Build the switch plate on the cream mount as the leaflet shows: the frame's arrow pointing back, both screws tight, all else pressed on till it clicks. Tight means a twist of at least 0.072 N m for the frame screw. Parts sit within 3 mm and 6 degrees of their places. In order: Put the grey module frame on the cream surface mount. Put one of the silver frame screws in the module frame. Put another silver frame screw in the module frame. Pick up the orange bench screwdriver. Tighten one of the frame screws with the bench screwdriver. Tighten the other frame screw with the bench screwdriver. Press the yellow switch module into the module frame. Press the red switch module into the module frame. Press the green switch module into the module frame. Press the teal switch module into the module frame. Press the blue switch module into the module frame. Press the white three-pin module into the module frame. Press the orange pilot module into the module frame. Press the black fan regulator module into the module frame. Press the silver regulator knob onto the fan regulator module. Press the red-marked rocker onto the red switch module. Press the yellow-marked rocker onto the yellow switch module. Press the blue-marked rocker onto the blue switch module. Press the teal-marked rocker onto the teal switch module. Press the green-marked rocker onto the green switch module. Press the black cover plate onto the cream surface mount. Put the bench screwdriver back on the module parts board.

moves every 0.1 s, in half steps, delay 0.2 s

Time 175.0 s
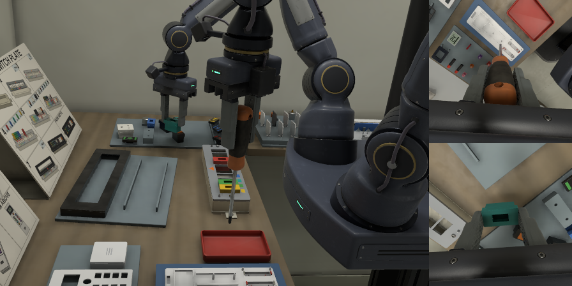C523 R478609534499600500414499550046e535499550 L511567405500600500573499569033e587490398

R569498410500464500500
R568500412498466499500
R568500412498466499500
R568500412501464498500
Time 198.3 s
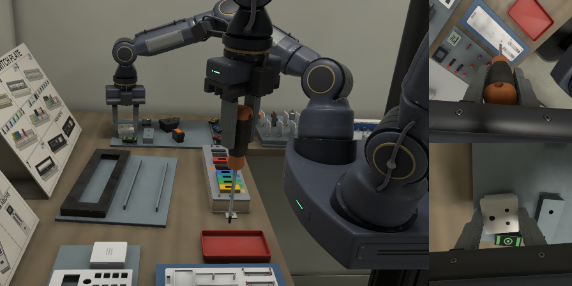C523 R439626563500600500596500526046e512541575 L511567406500600500573499569033e587490398

R503484499
R503462499
R510436493
R524418485500502500500
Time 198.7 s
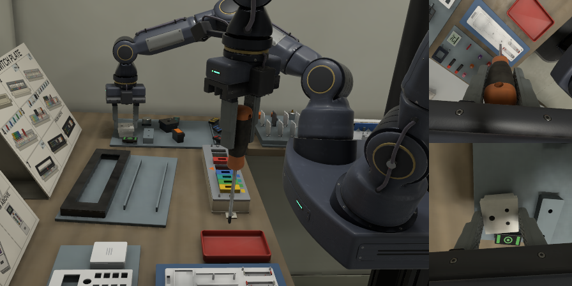C523 R439624563500600500596500526046e513541575 L511567406500600500573499569033e587490398

R548426471500504500500
R574454459501506498500
R588482450501506498500e551446508
R592494447500506500500
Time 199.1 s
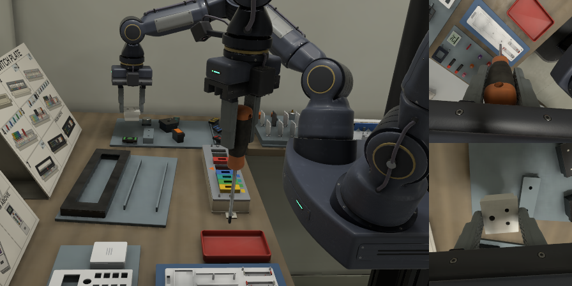C523 R446610559499600500597501524046e519530575 L511567406500600500573499569033e587490398

R593498445498506499500
R593500445499506497500
R595500444499506497500
R595498446500506500500
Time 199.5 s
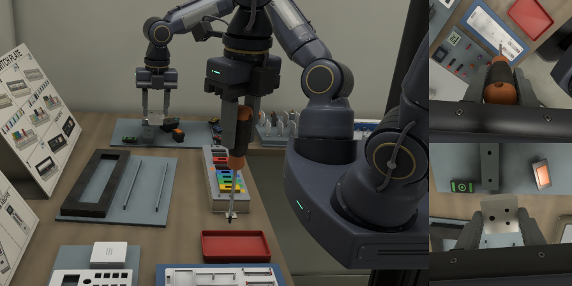C523 R466609547500600500598500520046e530518575 L511567406500600500573499569033e587490398

R593498445500506500500
R594498443498506499500
R593498445498506499500
R592500447500506500500e534472483
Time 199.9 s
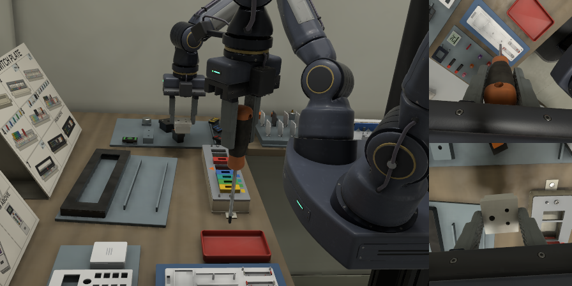C523 R485609535500600501599500515046e540508571 L511567405500600500573499569033e587490398

R589504448500506500500
R577512456
R557522466499502497500
R532530482
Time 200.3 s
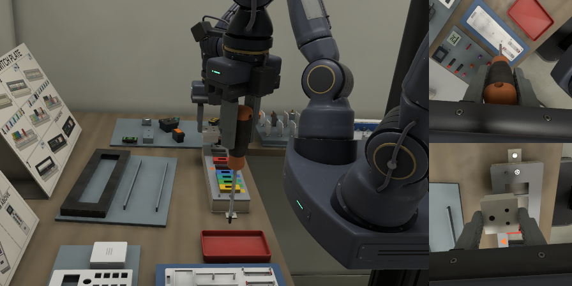C523 R504610524499600501599501511046e547501567 L511567405500600500573499569033e587490398

R514528493
R505514498
R503502499
hold
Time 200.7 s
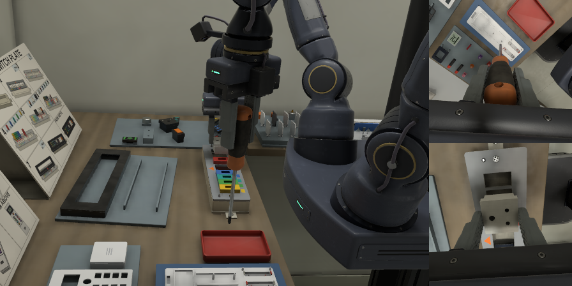C523 R510615521501600500599499510046e544502566 L511567405500600500573499569033e586490398

hold
hold
hold
R501500503
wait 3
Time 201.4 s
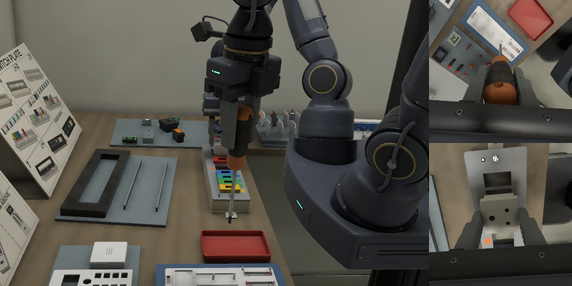C523 R510615521500600500599500510046e544502566 L511567405500600501573499569033e587490398

R500500500
R500506500499502502500
R500510500
R503510499
R501510498
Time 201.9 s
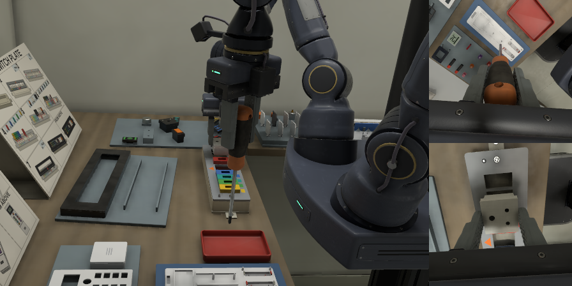C523 R510616521500600500600500510046e543503566 L511567405500600501573499569033e587490398

R503510499
R502510501
R502510501
R502510501
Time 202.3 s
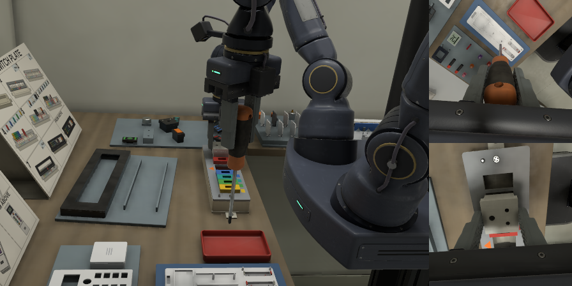C523 R510619521500600500600500510046e541504566 L511567405500600501573499569033e587490398

R500510500
R501510498
R500510500
R502510501
